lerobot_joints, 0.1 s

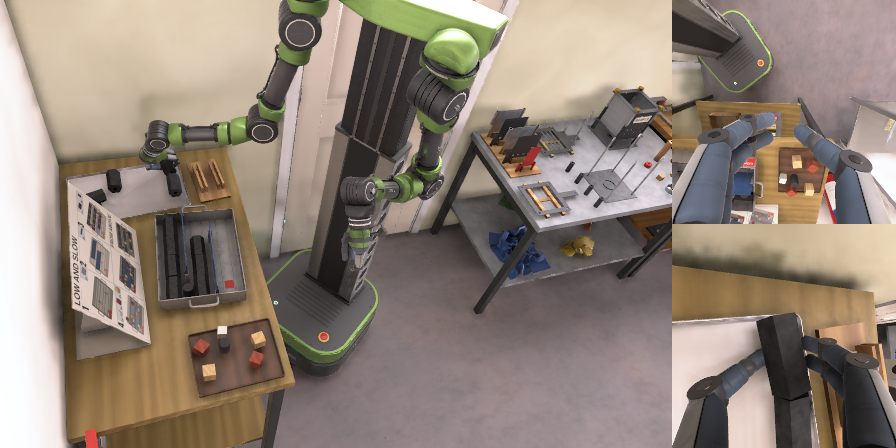R joints 51 7 75 -13 -60 156, 279 -606 46, -51 -9 -85, -75 53 39, 36, tips 0 -26 145, 12 26 147, -12 29 147. L joints -14 -21 140 -36 -97 -128, 340 221 263, 0 0 -100, 64 77 0, 21, tips 0 20 146, 12 -18 146, -12 -19 147. Torso joints 815. Base. Camera 1219 543 1484, -60 -27 -76, -56 81 16
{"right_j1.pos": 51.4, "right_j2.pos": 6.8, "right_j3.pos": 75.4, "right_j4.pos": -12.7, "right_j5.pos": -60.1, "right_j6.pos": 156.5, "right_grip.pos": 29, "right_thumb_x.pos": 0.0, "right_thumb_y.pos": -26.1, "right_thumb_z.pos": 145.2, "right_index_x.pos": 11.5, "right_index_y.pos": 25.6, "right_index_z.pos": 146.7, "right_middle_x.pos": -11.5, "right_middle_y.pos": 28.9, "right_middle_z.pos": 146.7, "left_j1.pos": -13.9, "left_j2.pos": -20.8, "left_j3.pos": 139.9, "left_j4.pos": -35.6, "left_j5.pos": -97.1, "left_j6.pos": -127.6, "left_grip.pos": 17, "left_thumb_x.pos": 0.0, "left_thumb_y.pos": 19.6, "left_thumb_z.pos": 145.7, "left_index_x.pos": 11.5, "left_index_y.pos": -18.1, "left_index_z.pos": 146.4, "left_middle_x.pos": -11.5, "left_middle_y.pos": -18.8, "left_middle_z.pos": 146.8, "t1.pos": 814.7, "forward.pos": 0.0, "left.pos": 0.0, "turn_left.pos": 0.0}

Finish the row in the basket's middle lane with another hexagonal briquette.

{"right_j1.pos": 51.8, "right_j2.pos": 3.3, "right_j3.pos": 86.6, "right_j4.pos": -8.8, "right_j5.pos": -66.3, "right_j6.pos": 146.9, "right_grip.pos": 17, "right_thumb_x.pos": 0.0, "right_thumb_y.pos": -10.6, "right_thumb_z.pos": 140.5, "right_index_x.pos": 11.5, "right_index_y.pos": 12.8, "right_index_z.pos": 142.7, "right_middle_x.pos": -11.5, "right_middle_y.pos": 16.1, "right_middle_z.pos": 143.7, "left_j1.pos": -13.9, "left_j2.pos": -20.9, "left_j3.pos": 140.0, "left_j4.pos": -35.6, "left_j5.pos": -97.1, "left_j6.pos": -127.6, "left_grip.pos": 16, "left_thumb_x.pos": 0.0, "left_thumb_y.pos": 19.6, "left_thumb_z.pos": 145.8, "left_index_x.pos": 11.5, "left_index_y.pos": -18.6, "left_index_z.pos": 146.4, "left_middle_x.pos": -11.5, "left_middle_y.pos": -18.9, "left_middle_z.pos": 146.8, "t1.pos": 814.8, "forward.pos": 0.0, "left.pos": 0.1, "turn_left.pos": 0.0}
